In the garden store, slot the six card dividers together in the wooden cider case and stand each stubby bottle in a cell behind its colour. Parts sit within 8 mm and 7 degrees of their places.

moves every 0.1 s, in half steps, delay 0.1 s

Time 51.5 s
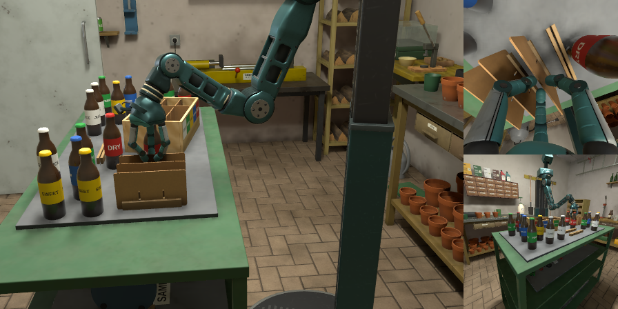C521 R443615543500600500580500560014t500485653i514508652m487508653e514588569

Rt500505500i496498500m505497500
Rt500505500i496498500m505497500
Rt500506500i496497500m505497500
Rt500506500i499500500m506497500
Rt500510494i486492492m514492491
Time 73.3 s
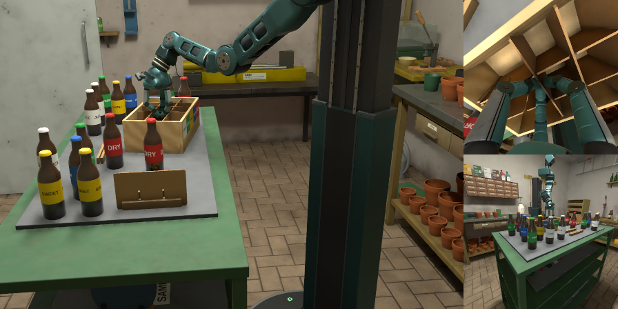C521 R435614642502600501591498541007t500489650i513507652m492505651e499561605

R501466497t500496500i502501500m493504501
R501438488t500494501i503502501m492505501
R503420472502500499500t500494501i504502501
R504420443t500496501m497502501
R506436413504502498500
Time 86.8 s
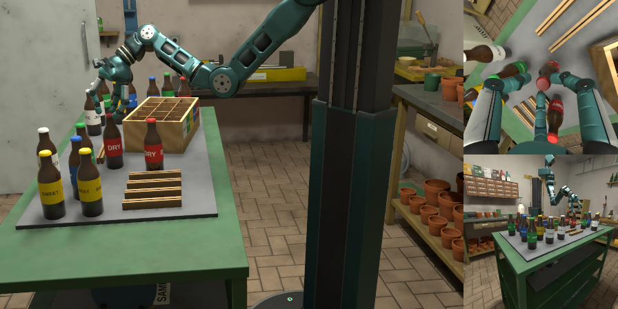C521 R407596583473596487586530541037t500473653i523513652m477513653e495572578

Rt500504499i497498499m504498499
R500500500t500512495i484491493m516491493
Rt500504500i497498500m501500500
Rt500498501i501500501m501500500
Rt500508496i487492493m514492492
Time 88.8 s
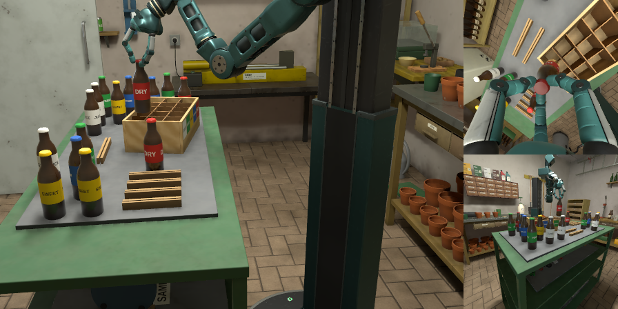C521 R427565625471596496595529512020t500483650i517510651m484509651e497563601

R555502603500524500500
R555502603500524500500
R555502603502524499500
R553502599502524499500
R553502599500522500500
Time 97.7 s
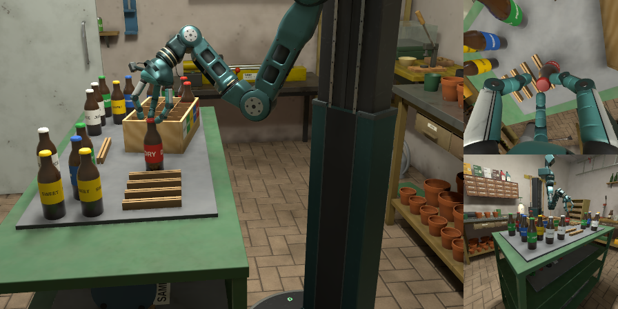C521 R440596569476596483580529552035t500474652i522513652m478513653e517587571

R500510500t500503499i497498499m504498498
Rt500511495i485491493m515491492
Rt500519490i475485484m526485483
Rt500525486i467481475m533481475
hold
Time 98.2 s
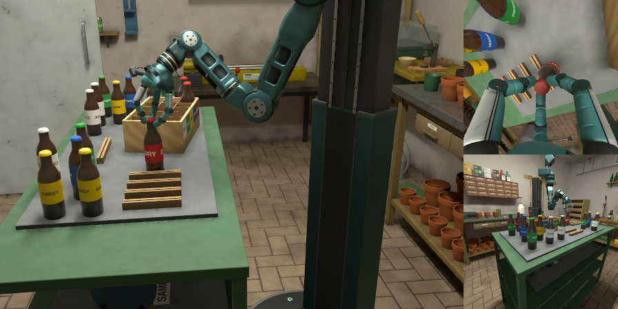C521 R440598569476596484580529552020t500483650i517510651m484509651e518587570

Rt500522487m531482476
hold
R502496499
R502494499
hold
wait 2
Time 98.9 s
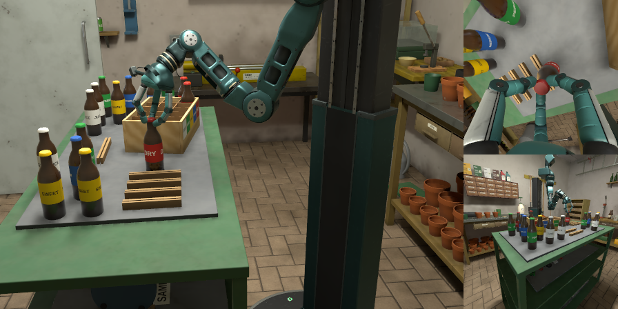C521 R440598569476596484580529552020t500483650i517510651m484509651e518587570

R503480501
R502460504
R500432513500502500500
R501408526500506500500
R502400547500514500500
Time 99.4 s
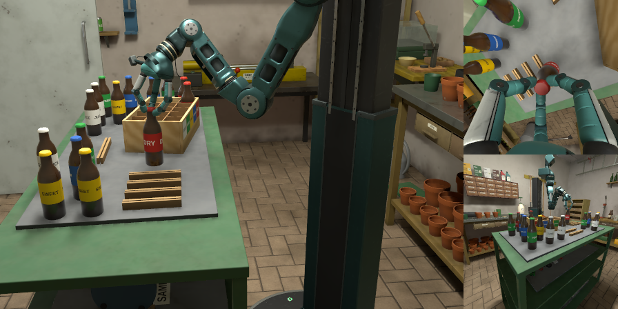C521 R440585571475596484581530551019t500484649i517510651m484509651e511584574

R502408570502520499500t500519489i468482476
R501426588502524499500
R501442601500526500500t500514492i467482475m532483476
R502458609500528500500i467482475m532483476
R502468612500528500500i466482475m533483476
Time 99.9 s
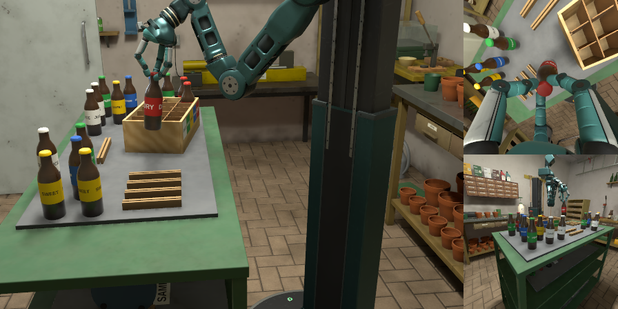C521 R440567595473596490590529532018t500488648i518510651m483510651e501573588

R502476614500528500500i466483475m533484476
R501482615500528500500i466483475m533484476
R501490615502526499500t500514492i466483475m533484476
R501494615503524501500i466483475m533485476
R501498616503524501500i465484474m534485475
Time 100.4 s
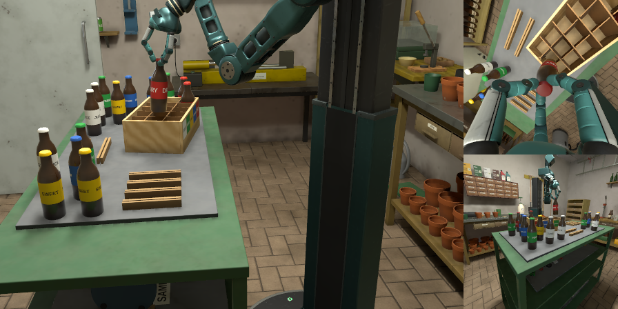C521 R439564626471596496595529510018t500488648i518510651m483510651e502566602

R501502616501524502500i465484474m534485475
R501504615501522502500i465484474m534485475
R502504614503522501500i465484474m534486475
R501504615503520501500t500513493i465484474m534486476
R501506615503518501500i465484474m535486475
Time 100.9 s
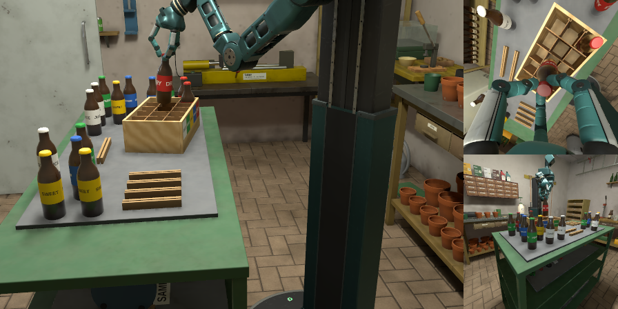C521 R439566656471596502595529490018t500488648i518510651m483510651e505558614

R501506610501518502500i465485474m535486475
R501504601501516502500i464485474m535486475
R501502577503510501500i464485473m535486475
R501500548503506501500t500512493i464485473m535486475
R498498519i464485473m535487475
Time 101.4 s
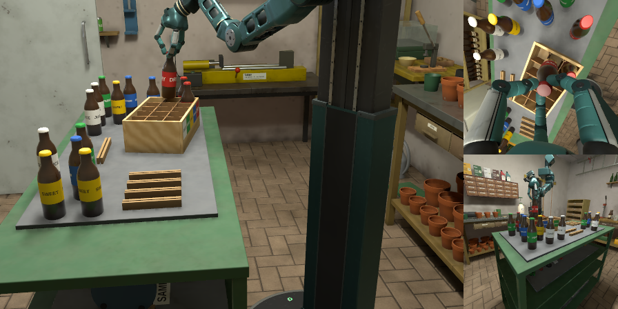C521 R439568680472596506594529479018t500487648i518510651m483510651e506546624

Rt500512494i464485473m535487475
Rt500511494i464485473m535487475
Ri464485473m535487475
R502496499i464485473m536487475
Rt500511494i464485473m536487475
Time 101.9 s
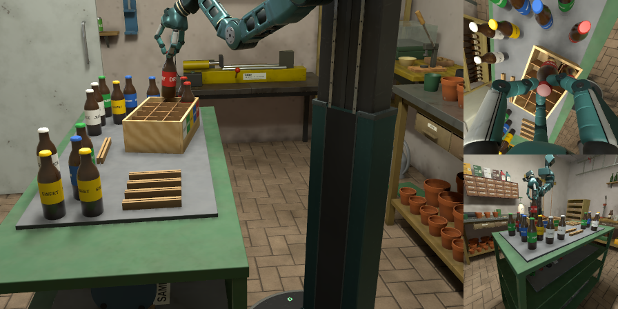C521 R439568681471596506593529479018t500487648i518510651m483510651e506546624

R498500501500500496500i463485473m536487475
R493506499500500487500t500510495i463485473m536487475
R492512497501500484500t500508496i465487475m534489477
R495518498499500489500t500506497i467488477m533490479
R500528500t500505497i468489478m531491480
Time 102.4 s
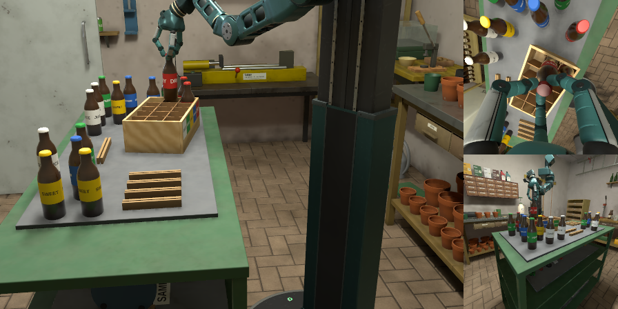C521 R438571681480598506596521479018t500487649i518510651m483510651e503542624

R503538501t500504498i468490479m531492481
R504552498t500503499i469490480m530492482
R502566499i469490480m530493482
R501574497i469490480m530493482
R499570498t500503499i469491480m530493482
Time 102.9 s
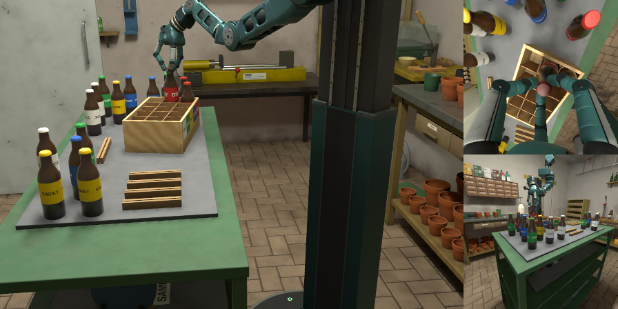C521 R438587681480598506596521479019t500486649i518510651m483510651e504548621

R502556499t500502499i469491481m530494483
R502538499i470491481m529494483
R502518499t500501499i470492481m529494483
Rt500501500i470492482m529494484
Ri470492481m529494483
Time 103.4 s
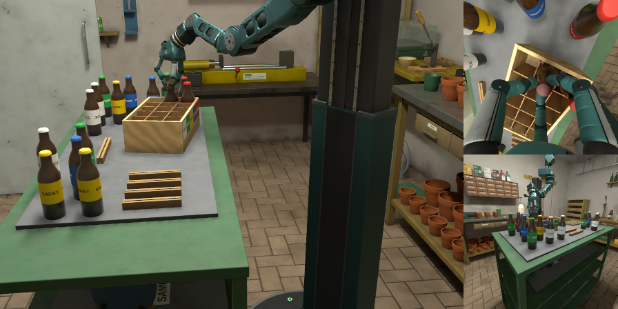C521 R438596681480598506596521479020t500486649i518510651m483510651e505550620

Rt500503499i468491480m531493482
Rt500502499i468491480m531494482
Ri469491480m530494482
R502500499t500501500i477490487m521491488
Ri491498497m509498497
R502498499t500499500i501500500m500500501
Rm499500500
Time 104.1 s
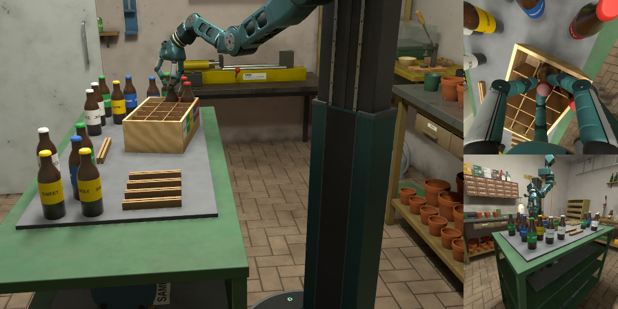C521 R438596681480598506596521479021t500486649i519511652m482510652e505550620

Rt500498500i501500499m499501499
Rt500497500i501500499m498501499
Rt500496500i502501499m498501499
Rm498501500
R499498498m499500500
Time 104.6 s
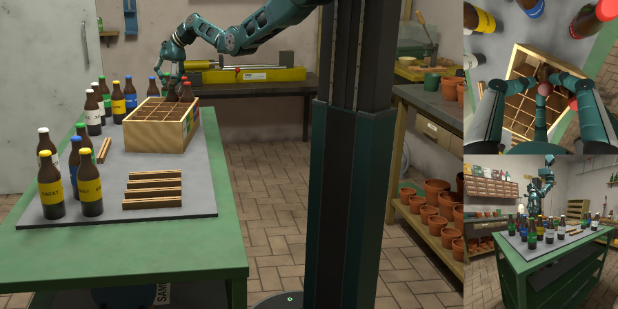C521 R438596681480598506596521479029t500481649i523513651m479512651e505550620

hold
R497500499
hold
R499500498
Ri499499500
hold
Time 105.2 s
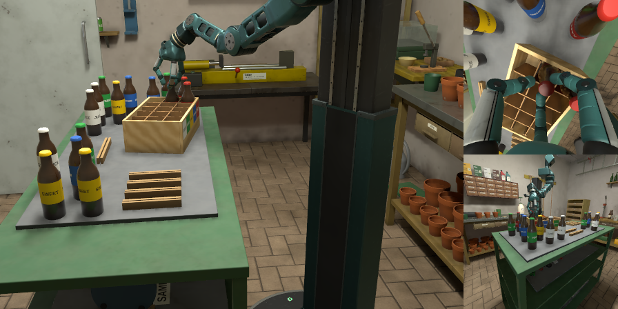C521 R438596681480598506596521479030t500481649i523513651m479512651e505550620

R499492498i498499500
R500478500
R499458494
R497438484500498500500i498499499
R490436460500494500500t500499500
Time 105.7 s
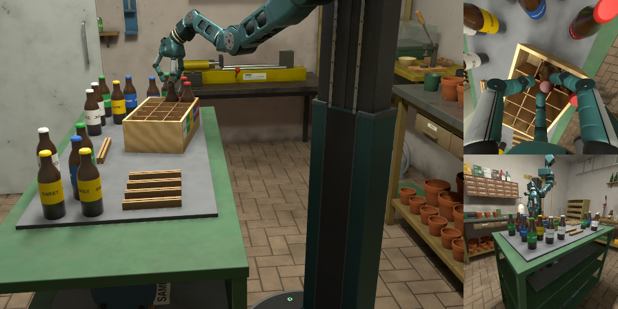C521 R438590680480598506596521479029t500481649i522513652m479512651e504550620

R481448432500490500500t500496502i500500501m499501501
R475472408500486500500t500494502i501501501m498501501
R471488396499482503500t500495502
R472500392499480503500t500497502
R472506392498480501500t500498501i501501500
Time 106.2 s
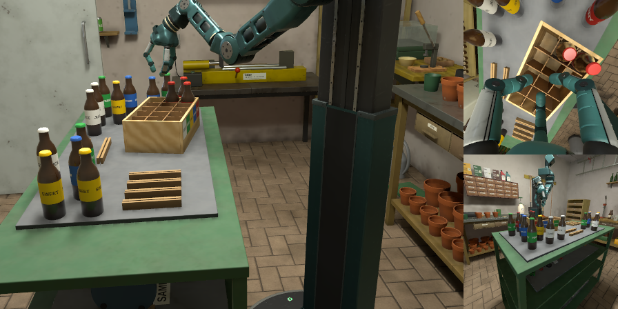C521 R432581659478597504597522491034t500475651i522513652m478513652e502559610

R471508395498480501500
R471506396498480501500
R472508394498480501500
R471508395499478503500
R471508395499478503500
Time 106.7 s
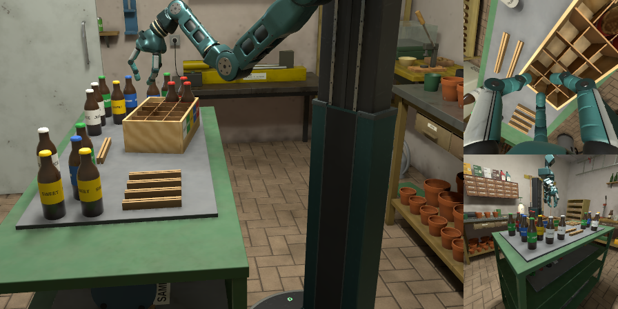C521 R425583631477597500597523509036t500474652i523513652m478513652e499567597

R472506394498478501500
R473506396498478501500
R471508396498478501500
R471508395498478501500
R471506395498476501500
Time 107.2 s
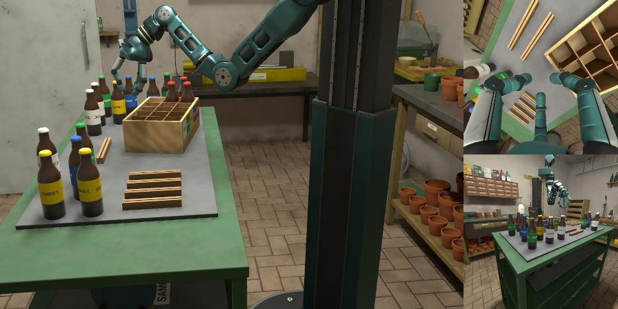C521 R417585602476597494593525528036t500474652i523513652m478513652e496570585

R471506395497476504500
R471506395497478504500
R472508394498478501500
R472506394498478501500
R471506396499478503500
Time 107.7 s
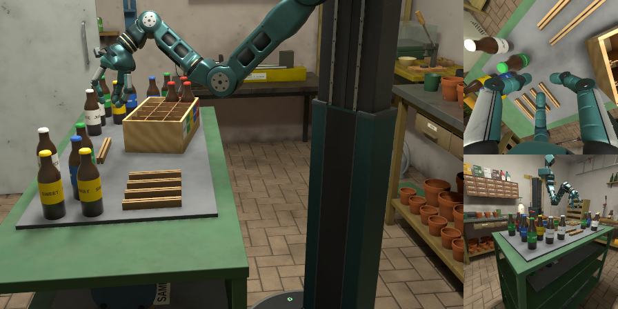C521 R410586574477597488585526547036t500474652i523513652m478513652e492570574

R471506396499478503500
R471506395498478501500
R471506395496478502500
R472506398496480502500
R474506402498482501500
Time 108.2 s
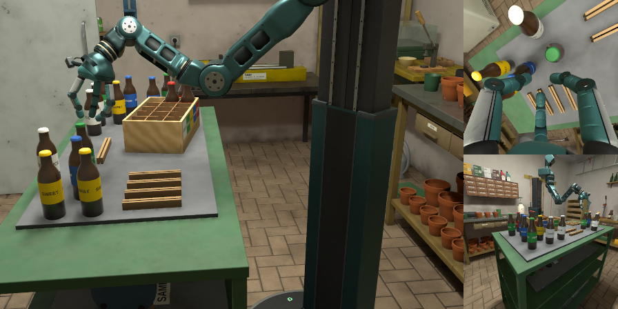C521 R402588546479596482573528562036t500474652i523513652m478513652e486566563

R478504420499486503500
R485504445499490503500
R493502470498494501500
hold
hold
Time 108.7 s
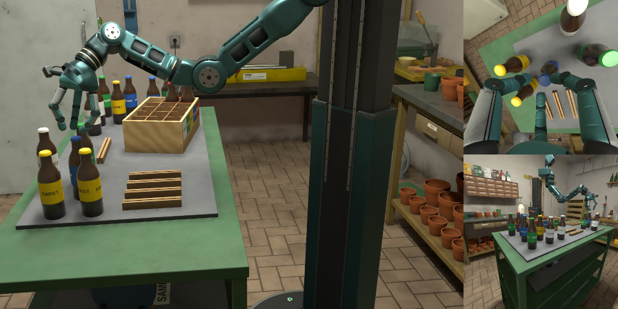C521 R398589530480596479567529569036t500474652i523513652m478513652e483563557

hold
R500500500
hold
hold
R501502502
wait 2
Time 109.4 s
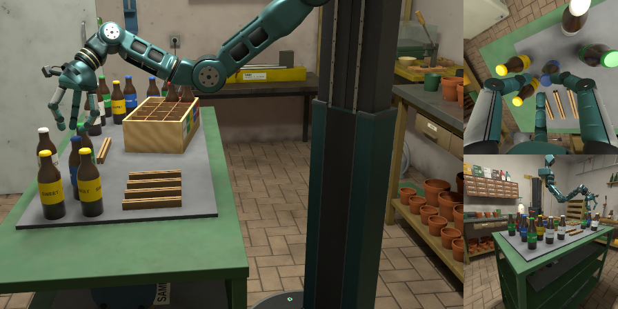C521 R398589530480596479567529569036t500474652i523513652m478513652e483563557

hold
R502514499
R504530498
R504538498
R502536499t500502500i499499500m501499500
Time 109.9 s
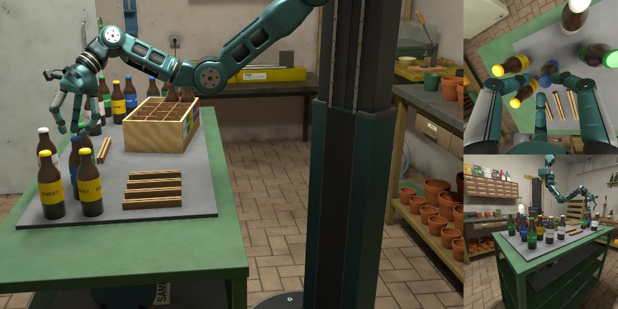C521 R398593530480596479567529569036t500474652i523513652m478513652e485565557

R500524500t500508500i494496500m506496500
R500510500t500504500i497499500m502499500
R500502500t500508497i490494496m510494496
Rt500516492i479488488m521488488
Rt500524486i469482478m531482478
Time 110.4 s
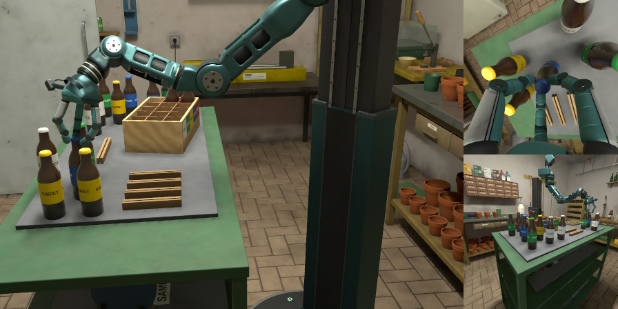C521 R399598530480596479567529569024t500481651i518511651m482510651e485566557

Rt500524486i468482476m532482476
hold
Rt500522487m530483477
R501494502
hold
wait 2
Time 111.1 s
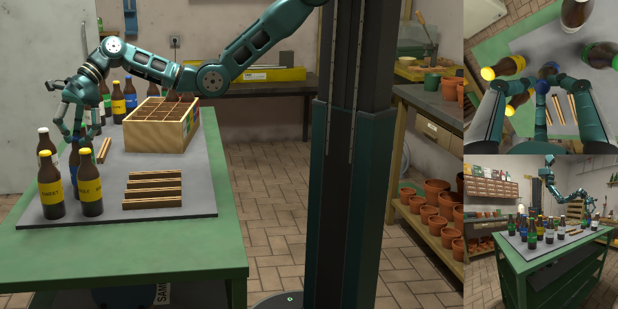C521 R398598530480596479567529569020t500483650i517510651m484509650e485566557

R503478501
R504460503
R511432515501502502500
R522414529500504500500
R537412551500508500500
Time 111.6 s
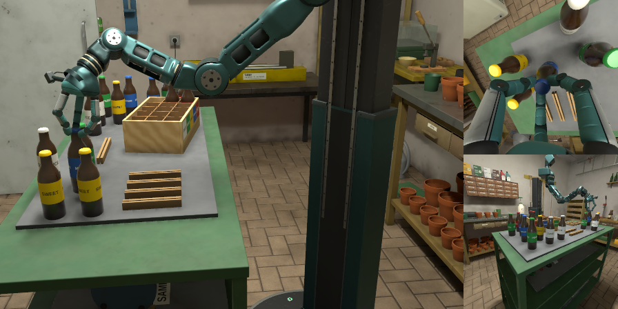C521 R400588532479596479567529568020t500483650i517510651m485509650e484564558

R548424570500512500500
R557442584500516500500m529484479
R560454591499518498500
R559468594501518497500
R558474596501520497500
